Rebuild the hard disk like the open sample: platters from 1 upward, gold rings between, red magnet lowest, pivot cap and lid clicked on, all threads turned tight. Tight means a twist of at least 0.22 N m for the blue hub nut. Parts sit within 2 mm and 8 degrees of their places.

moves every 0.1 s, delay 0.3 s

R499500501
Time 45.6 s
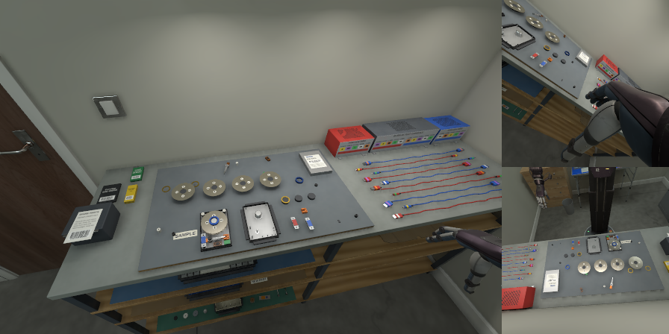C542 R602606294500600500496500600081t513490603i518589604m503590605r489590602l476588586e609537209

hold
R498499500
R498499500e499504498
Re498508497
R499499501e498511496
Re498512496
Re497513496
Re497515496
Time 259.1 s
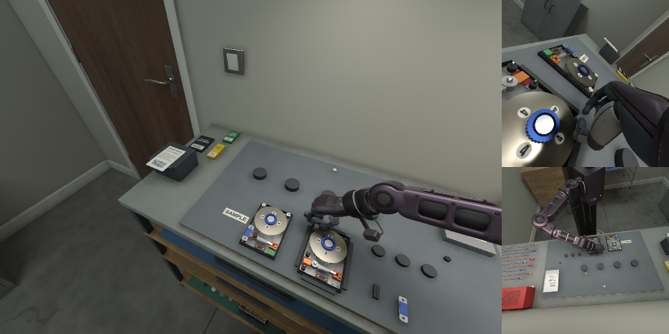C542 R545624327491600503412491546006t516525591i516549592m505538553r492536547l482535543e608557270

R523496544498523499500m500500505r500500503l500500503
R526499548498525498500m500499504r500501503
R528499550499527497500r500500502e488494522
R527499549499527497500r500499502l500500501e484493524
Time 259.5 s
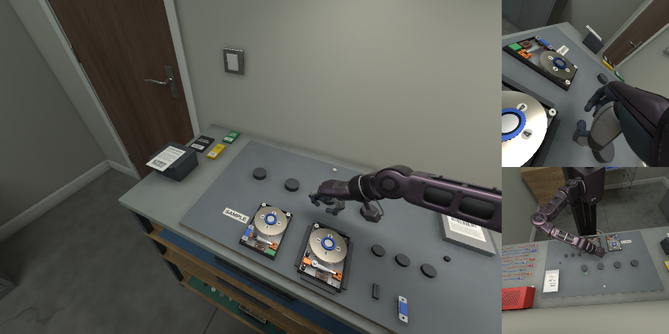C542 R553618340493600503425493566009t515524591i515555591m505537559r492534552l482533547e607555272

R527499550499527498500m500500501r500499502e481495527
R528500550499526498500l501499502
R527499549499526498500
R525501545499525497500
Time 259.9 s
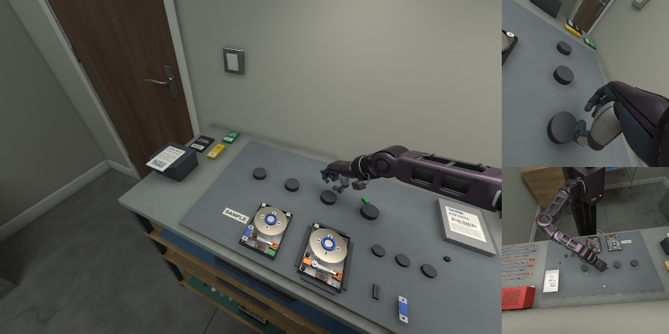C542 R565618362497600502457497590009t515524591i515555591m506536562r492534555l481534549e600552282

R520507536499519497500
R514511525500513498500
R507509512501507499500
hold
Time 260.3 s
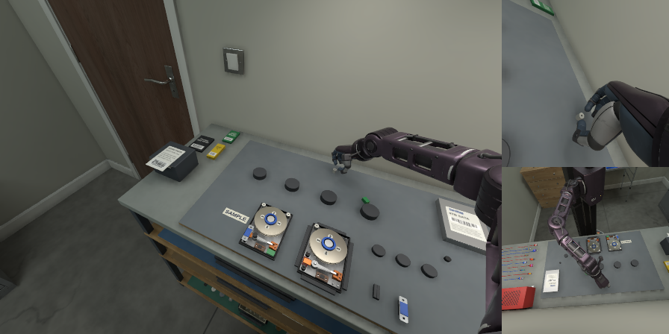C542 R576619380499600500489500599009t515524591i515555591m506536562r492534556l482533550e589555294

R499500499
hold
R498500499
R495504498
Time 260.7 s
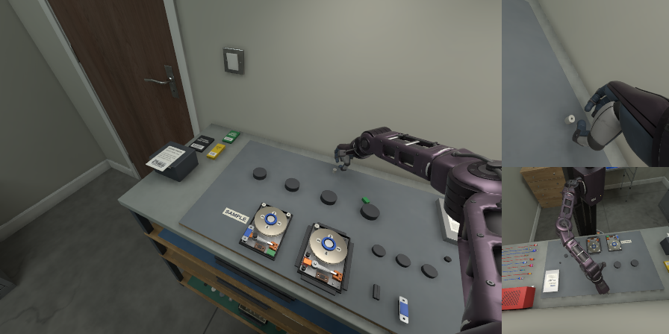C542 R578621384500600500496500600009t515524591i515555591m506536562r492534556l482533550e586557297

R493508497
R494509498
R496508498
R498506499
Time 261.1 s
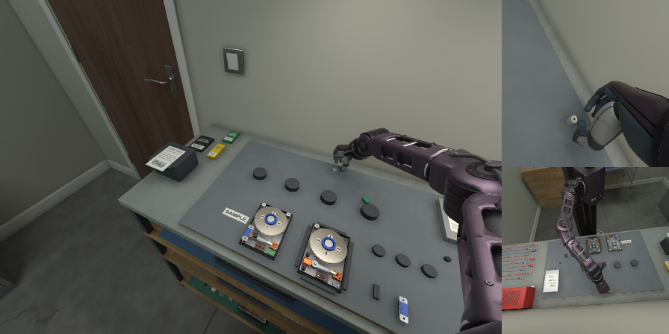C542 R576623383500600500495500600009t515524591i515555591m506536562r492534556l482533550e585558297

R499503499
hold
hold
hold
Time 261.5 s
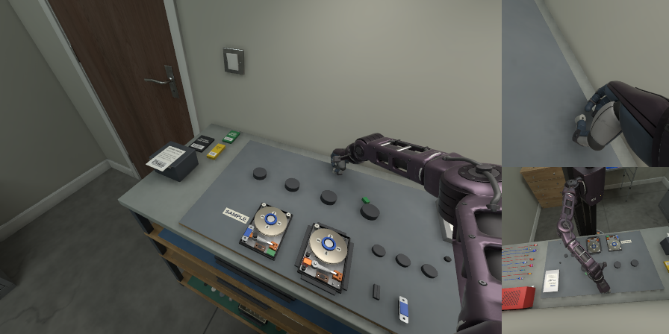C542 R576626383500600501495500600009t515524591i515555591m506536562r492534556l482533550e584559297

hold
R499499498
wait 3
Rt499505499i500495500
hold
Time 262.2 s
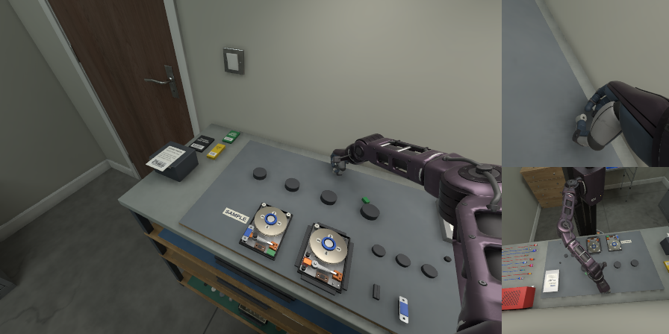C542 R576626383500600500495500600009t515524591i515555591m506536562r492534556l482533550e585559297

hold
Rt500502500i500495500
Ri501495500
Rt501496500i501495500
Rt500499499i500499499
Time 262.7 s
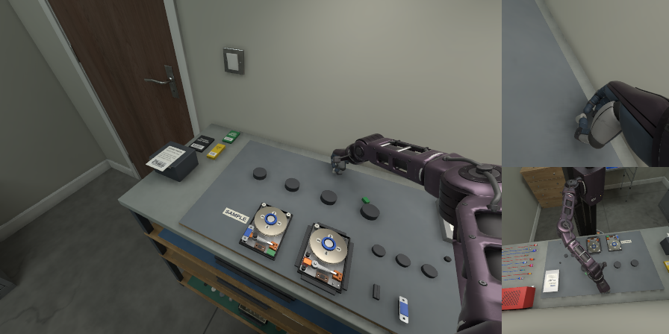C542 R576626383500600501495500600002t514529590i515550592m506536562r492534556l482533550e585559297

Rt501503498i500498498m500500498r500500499l500500499
Rt501507498i501496497m500500497r500500497l500500498
Rl501500498
Rt500505498m500500497l501500498
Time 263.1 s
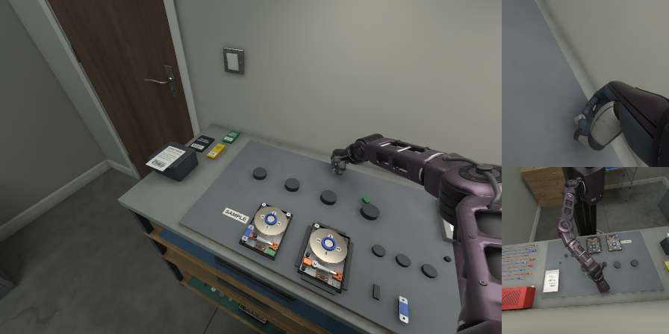C542 R576626383500600500495500600002t514527590i516547591m506536562r492534555l482533550e585559297

Rm500500497r500500498l501500498
R498493498r500500498
R497484498m500500497r500500498l500500498e503486498
R491477493499499500500e506481497
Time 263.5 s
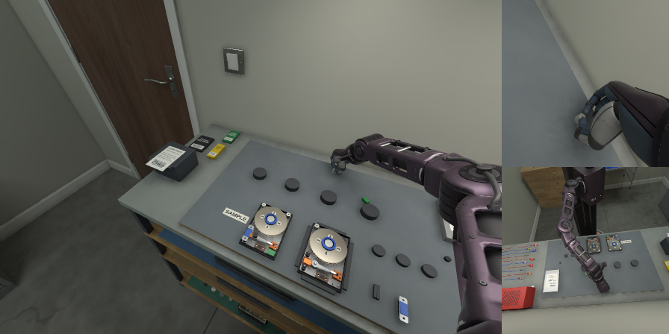C542 R576626383500600501495499600001t515528590i516547592m506536558r492534553l483533548e585559297

R480473486499496500500m500500497r500500498l500500498
R470478478500494500500
R462488472500492500500
R456496469500491500500m500501499r500501498l500501499
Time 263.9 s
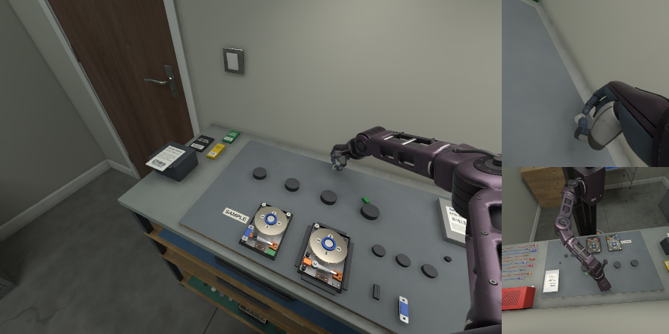C542 R571618380500600500493500600001t515528590i516547592m506536555r492534551l482533546e588552295

R454499469500490500500
R455500469500490500500e502495498
R455499469499491500500e499493500
R455500469499491500500m500501499r499501499l500501499
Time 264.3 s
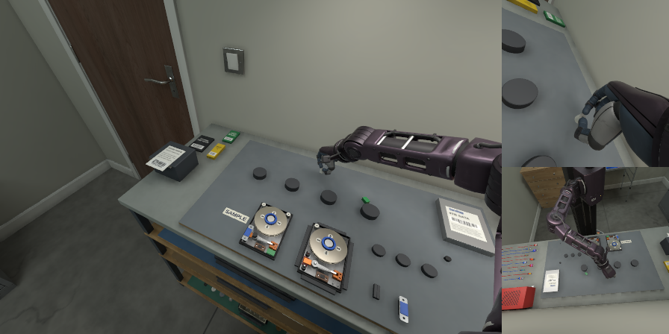C542 R554615368501600500480500598002t515528590i516547592m506537553r492534548l482534544e592547292

R455500469500490500500
R456499469500490501500
R456500469499491501500
R455500469499491500500e485499512
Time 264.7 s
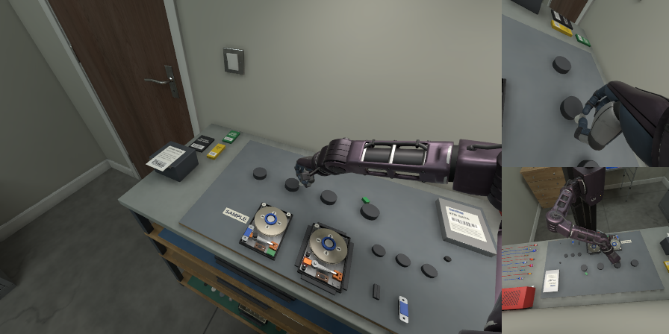C542 R535615355501600501466500594002t515528590i516547592m506538553r491535547l482535543e590546293

R455499470500491500500e483498513
R458499471500491500500e484500512
R465500475500492500500e484502511
R476500482500495500500
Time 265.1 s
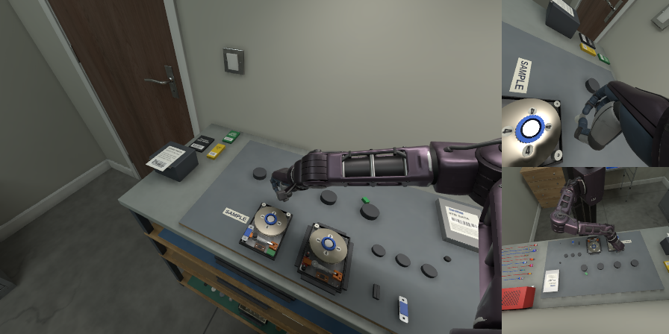C542 R516615342500600500454500589002t515528590i516547592m506538552r491535547l482535543e585546297

R489500492
hold
hold
hold
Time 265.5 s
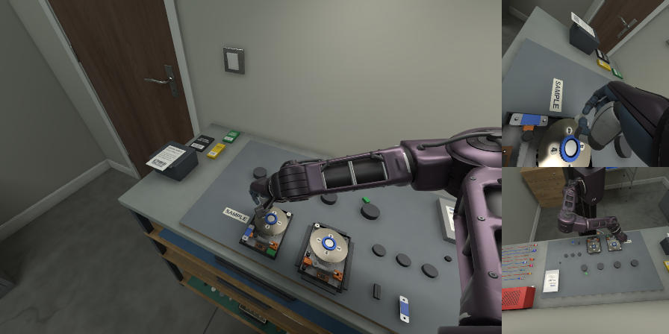C542 R505614335501600501447500585002t515528590i516547592m506538552r491535547l482535543e579546301

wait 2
R499500500
hold
R499500499500499500500
hold
R499499499500500500500
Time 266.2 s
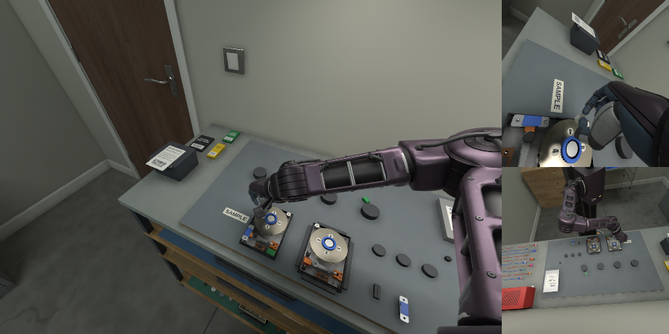C542 R505615335500600500447500585002t515528590i516547592m506538552r491535547l482535543e579546301

B500500499
B500500492
B500500480
R500500499 B500500466
B500501453
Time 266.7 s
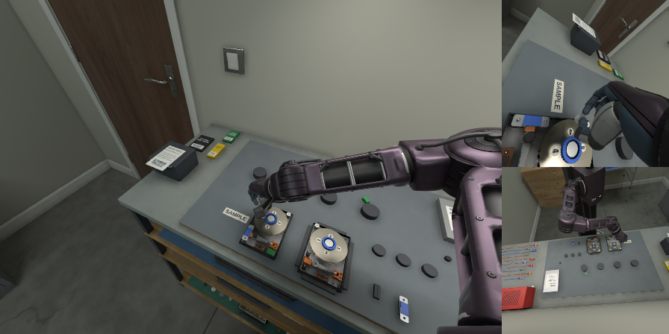C542 R505615335500600500447500585002t515528590i516547592m506538552r491535547l482535543e580546301

B500501442
B501500434
B501500430
B500501428
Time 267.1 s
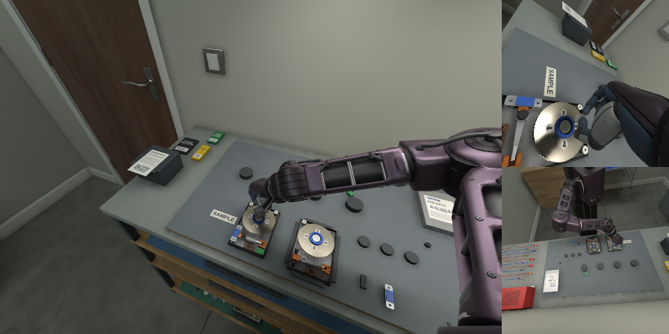C542 R505615335500600500447500585002t515528590i516547592m506538552r491535547l482535543e579546301

B500501430
B500501433
B500500441
B500500452
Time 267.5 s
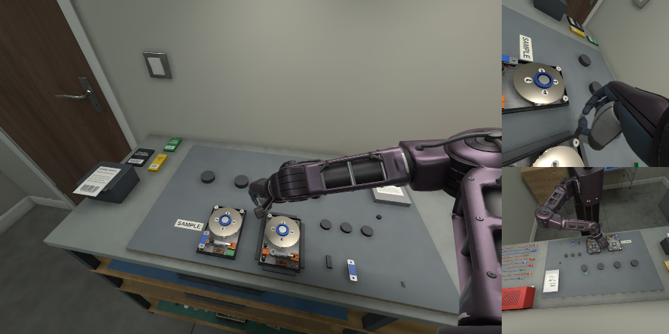C542 R505615335500600500447500585002t515528590i516547592m506538552r491535547l482535543e581546299

B501500463
B500500477
B500500491
hold
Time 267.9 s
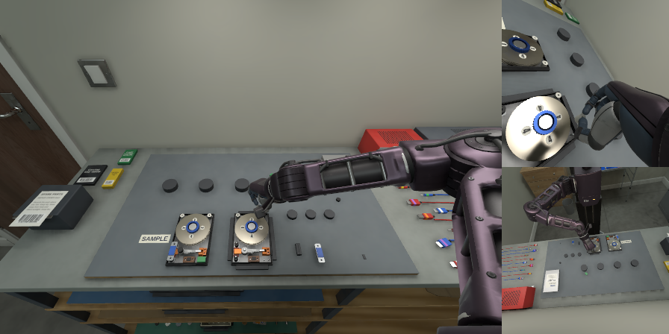C542 R505615335500600500447500585002t515528590i516547592m506538552r491535547l482535543e580546300

hold
hold
hold
R497506499
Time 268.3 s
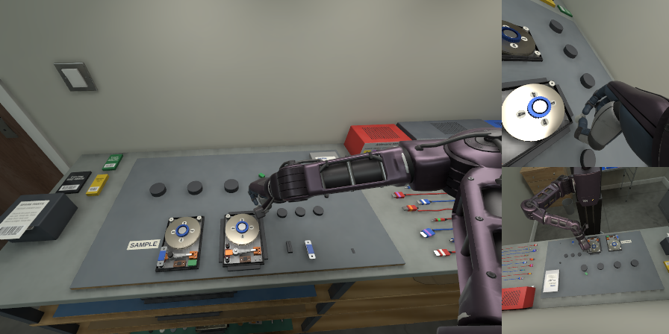C542 R505615335500600500447500585002t515528590i516547592m506538552r491535547l482535543e579546301

R494512500500499500500t501505498r500501499
R492514501500498500500
R493513500
R496508500
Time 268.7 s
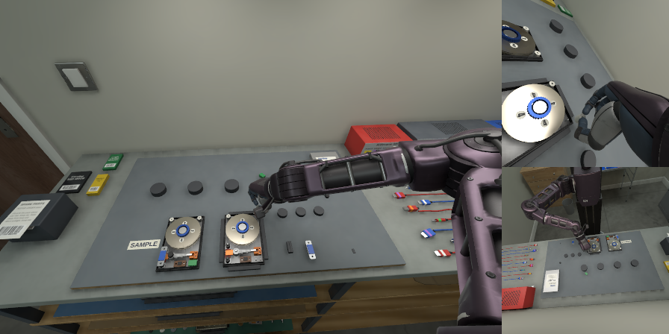C542 R505617335500600500447500585002t515528590i516547592m506538552r491535547l482535543e578548302

hold
hold
hold
R500499499500499499500
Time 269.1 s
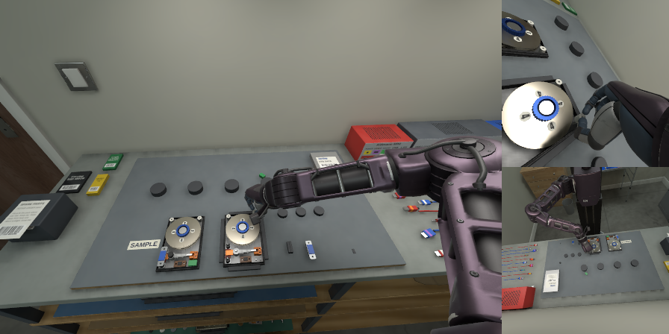C542 R503621336500600500445500584002t515528590i516547592m506538552r491536547l482535543e577551303

R502499499499499498500
R501501499499500498500
R500502499
hold
R499501499
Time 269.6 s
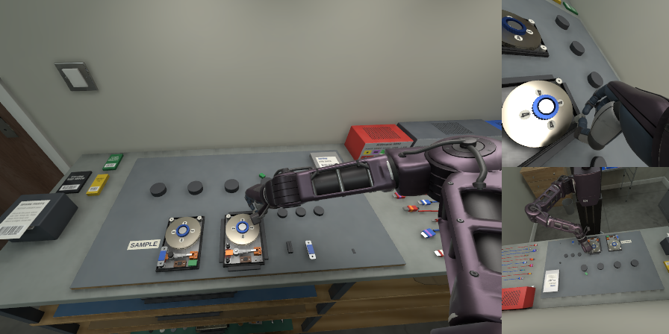C542 R503621336501600499445501583002t515528590i516547592m506538552r491536547l482535543e577550303

R499501499
R499501499
R499501499
R499501499
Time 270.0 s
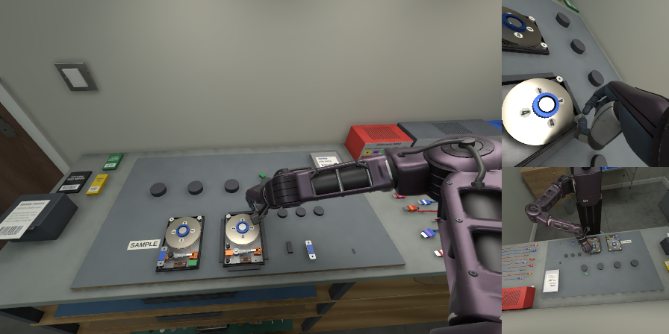C542 R503622336502600499445502583002t515528590i516547592m506538552r491536547l482535543e576551303

R499503499
R499504499
R499504499
R499504499
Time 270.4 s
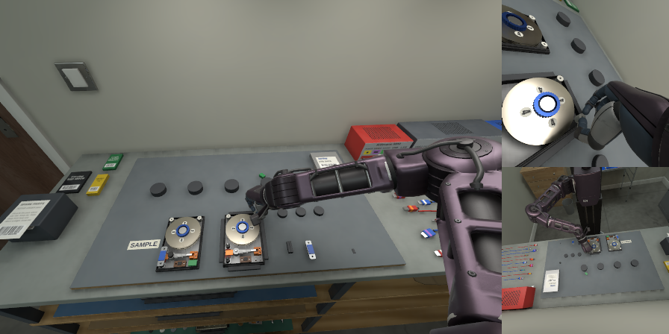C542 R503623336502600499445502583002t515528590i516547592m506538552r491536547l482535543e576552303

hold
hold
hold
Rt500503499i500498499
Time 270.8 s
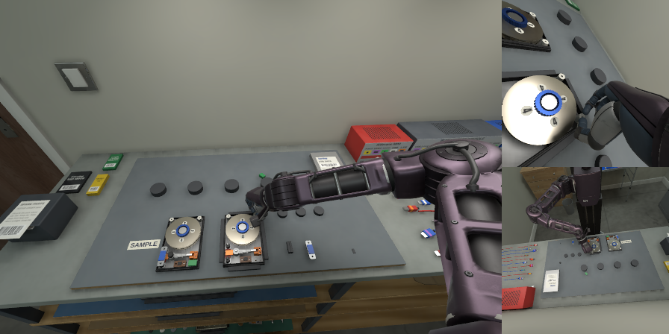C542 R503625336502600499445502583002t515528590i516547592m506538552r491536547l482535543e576553303

R499499499t500499500i500499500
R499498499t500498500i500502500
R500496499t500495500i500505500
R501489498500499500500t500495500i499508500m500499502r500500501l500500501
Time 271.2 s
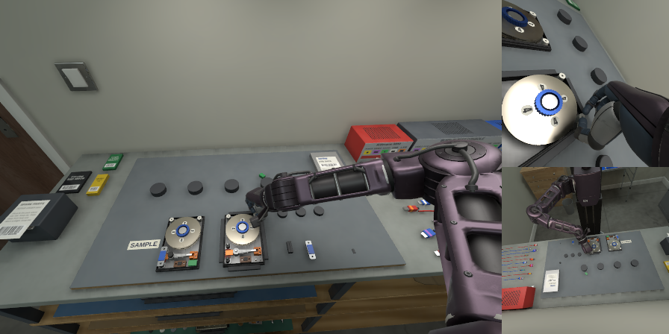C542 R503624336502600499445502583002t515528591i516547592m506538552r491536547l482535543e576553303

R504482496500496500500t500497500m500499506r500497503l500499503
R515483490500486500500i499504500m500498506r500499504e519480487
R526489482500477500500m500499506r500498504l501498504e529477479
R532495477499471501500m500500505r500500505l500500503e532483474
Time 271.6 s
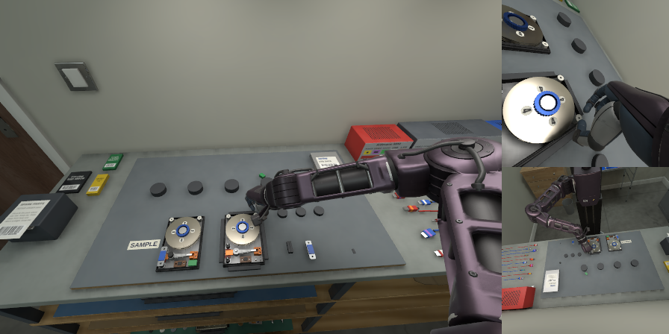C542 R504620335502600499443502582010t515523590i515554592m506537554r491535548l482535544e578550302

R534498476499469501500e531486472
R532499478500471501500r500500503l500500501e526490474
R529499481500473500500l500500501e524502476
R528500481500474500500r500500501e527519473
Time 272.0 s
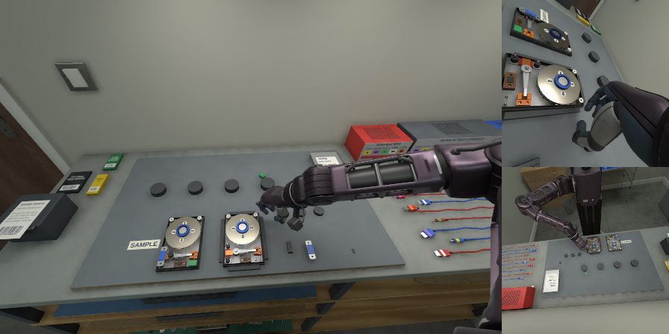C542 R515617328502600499419502558010t515523590i515555592m506536561r492534553l482533548e588543295

R530501478499471501500r500500501
R529504479500472501500l501500501
R523510483500478501500
R514512490500486500500
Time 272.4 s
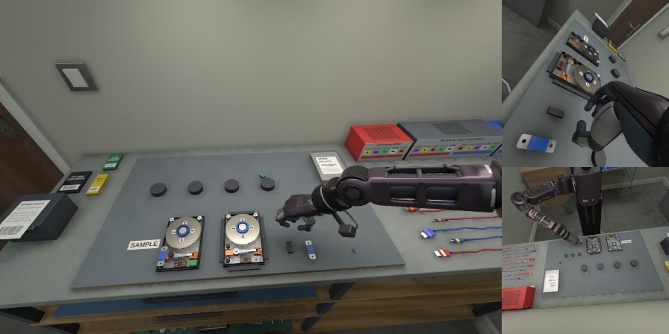C542 R530617318501600500401501516010t515523590i515555592m506537562r492534555l481534549e602547280

R505507496l500499501
hold
R499500499
hold
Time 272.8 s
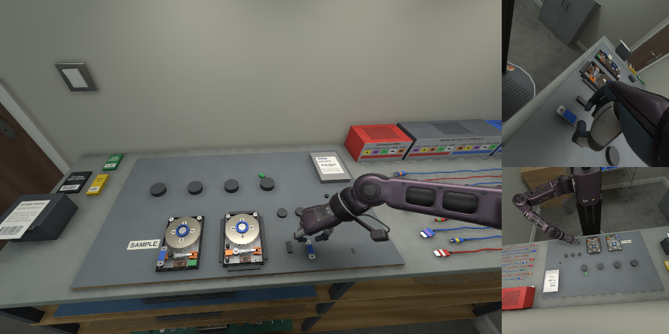C542 R537621313499600500400499493010t515523590i515555592m506537562r492534556l482534550e605551276

R499501497
R498506494
R498509492
R498509494
R498508496
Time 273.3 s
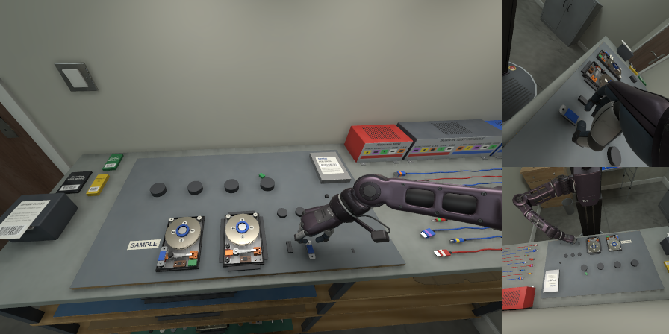C542 R537622312500600500400500493010t515523590i515555592m506537562r492534556l482533550e605552276

R499506498
R499503500
R499501500
hold
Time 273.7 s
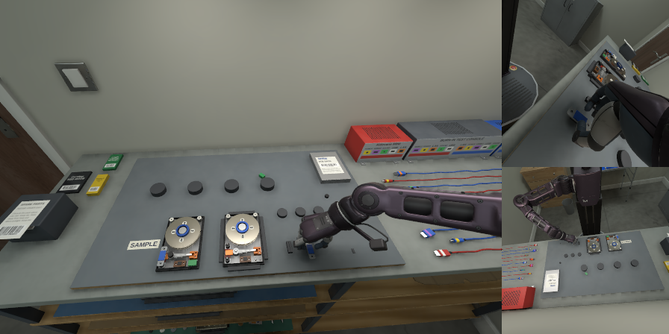C542 R537626310500600500400500493010t515523590i515555592m506537562r492534556l482533550e605553276

hold
Rt500505500i500495500
hold
Ri500495500
Ri501495500
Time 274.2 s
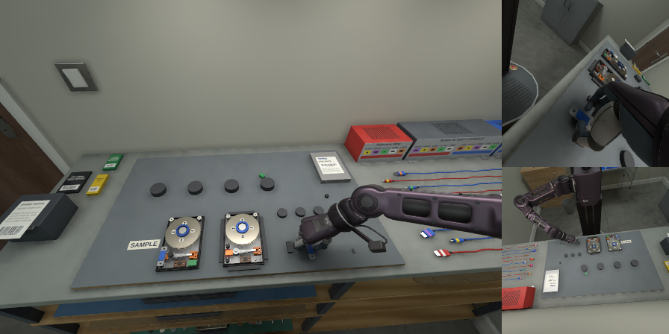C542 R537626310500600500400500493009t515524590i515555592m506537562r492534556l482533550e605554276

Ri501495500
Rt499498499i500499499
Rt500501498i500497498m500500499r500500499l501500499
Rt501505497i501496497m500500497r500500497l501500498
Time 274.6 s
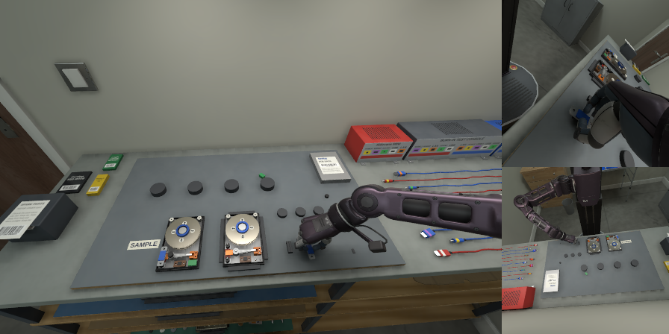C542 R537626310500600500400500493003t515527591i515550592m506537562r492534556l482533550e605553276

Ri501495497
Rt500507498i501493497m500500497l501500498
R498495499m500500497r500500498l501500498
R495485499t500507497r500500498
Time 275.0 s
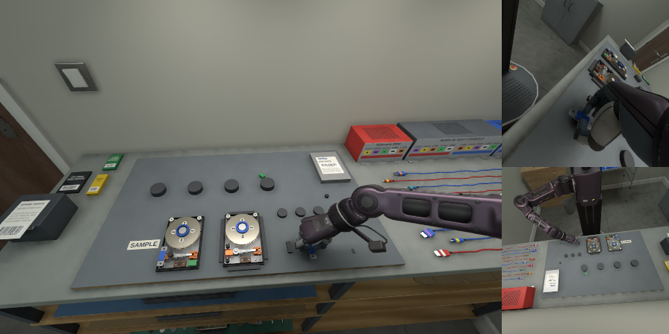C542 R537626310500600500400500493004t515526590i515549591m506537560r492534554l482533549e605553276

R485480499m500500497r500500498l500500498
R468484499r500500498l500500498e486487520
R452491498
R444496498m500500498r500500498l500500498
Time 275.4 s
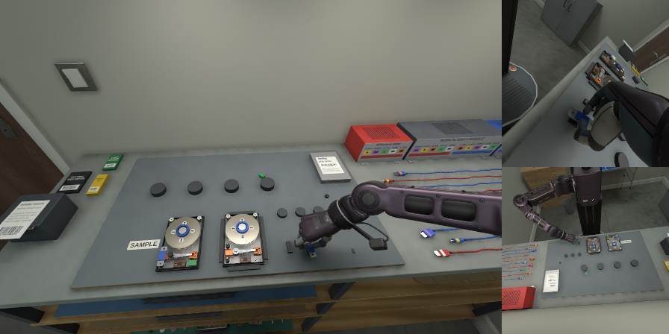C542 R534621310500600501400500493004t514526591i515548592m506537557r492534551l483533547e604552276

R443499497499501500500
R441500497e452490540
R443500497m500501498r500501499l500501499e451488535
R446500497
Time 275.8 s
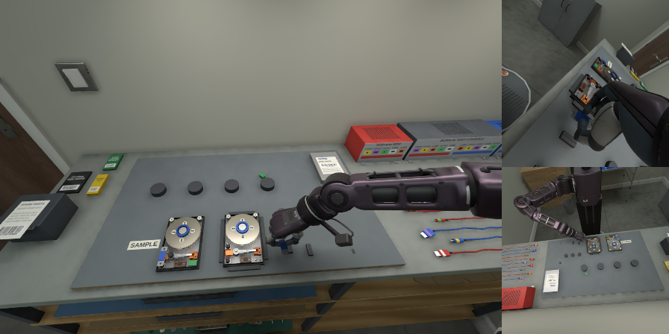C542 R512619309500600500400500494004t514526591i515548592m506537554r492533549l482533544e591547292

R453502497
R467506498
R480508498r500501499l500501499
R491505499
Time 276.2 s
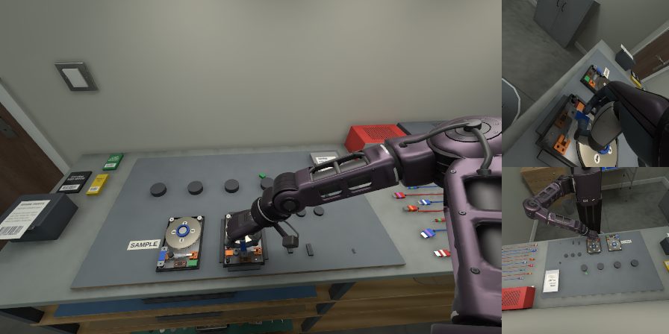C542 R490619309500600499400500494004t514526591i515548592m506538552r492534548l482534544e570543306

hold
hold
Rr499501499
R499500499500502499500
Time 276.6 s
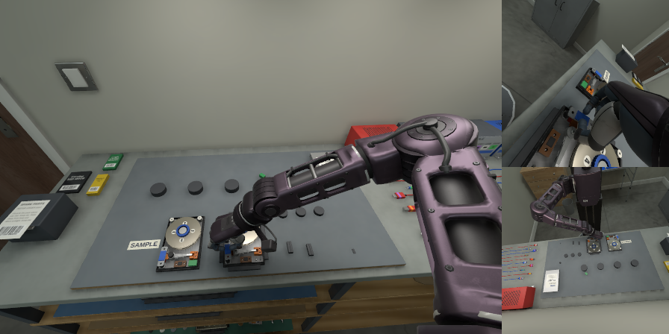C542 R485622308500600499400500494004t514526591i515548592m506538552r492535547l482535543e565545308

R499500499499504498500
R499499499498505498500
R499499499498505498500e498496500
R499500499498503499500
R499501499
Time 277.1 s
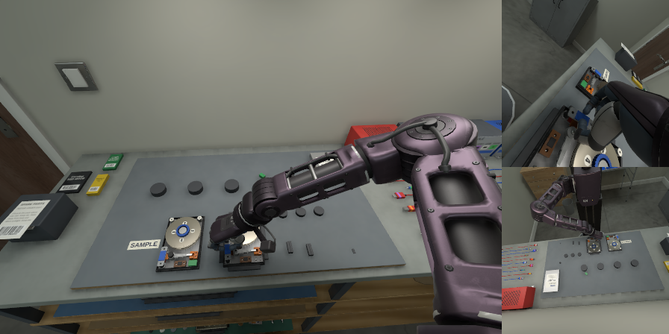C542 R485622308501600498400501498004t514526591i515548592m506538552r491536547l482535543e565545308

hold
R499501499
R499502499
R499504499
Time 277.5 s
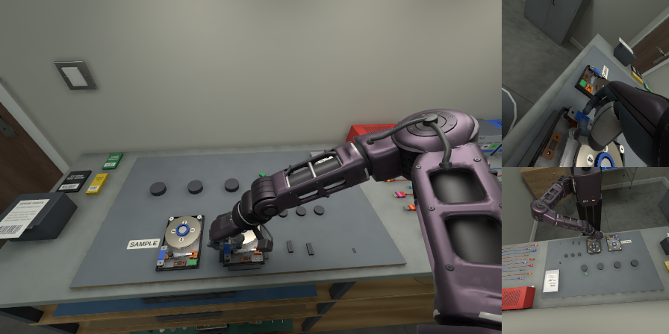C542 R485621308502600496400502502004t514526591i515548592m506538552r491536547l482535543e564544308

R499504499
R499503500
R499502499
R499501499
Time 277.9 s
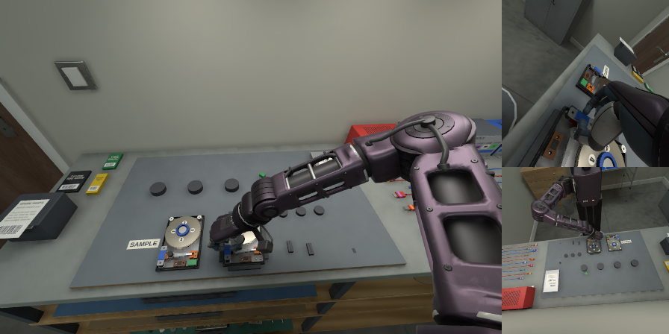C542 R485622308502600496400502502004t514526591i515548592m506538552r491536547l482535543e564544308

hold
hold
R499499499t501506497i501495497
Rt500502499i500498499
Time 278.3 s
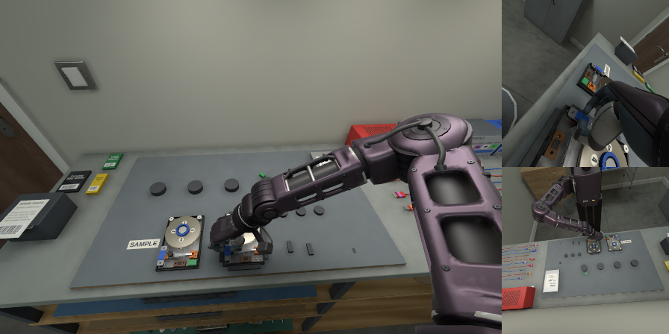C542 R485623308502600496400502502004t514526591i515548592m506538552r491536547l482535543e564545308

R499498499t500499500i500501500
R499497500501501500500t500497500i500503500
R500489502501503500500t500495500i500505500
R501483505500506499500t500498500i499506500m500499503r500499502l500500501
R505485514500514499500m500498506r500499503l500499503
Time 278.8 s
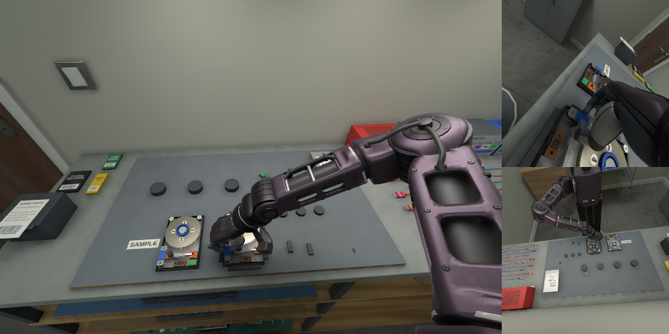C542 R485623308502600496400502502005t514526591i515549592m506538552r491536547l482535543e564545308

R509491523500523500500m500499507r501497504l501498506
R511496529501529500500m500499506r500499505
R512499531501531499500m500500504l500500502
R512500532501533499500r500500502l500500501
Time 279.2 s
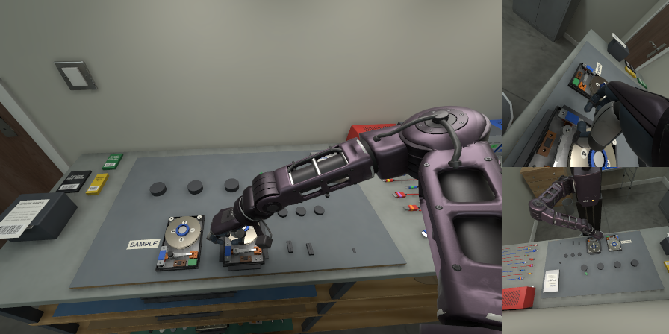C542 R487617313502600496402503518010t514523591i514555592m506536556r491535549l481534544e568542306

R512499532501533499500m499501502r500500502l500500502
R512499532501533500500l500500501e499507501
R512500532501533500500r500500502l500500501
R511501531501532499500
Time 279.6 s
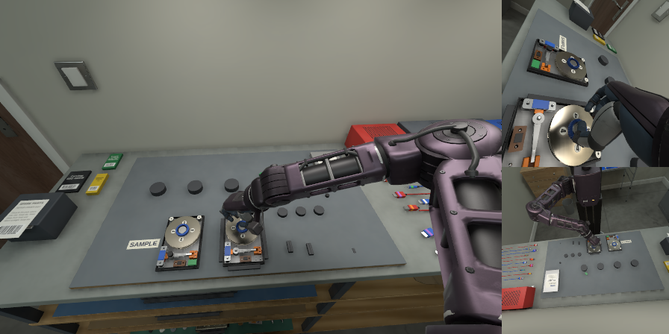C542 R491617325501600496417503555010t514523591i514555592m506536561r491534553l482533548e572546305

R511501531501532499500l501500501
R512500532501533499500
R512499532501532499500e484502506
R512499531501532499500e481501507
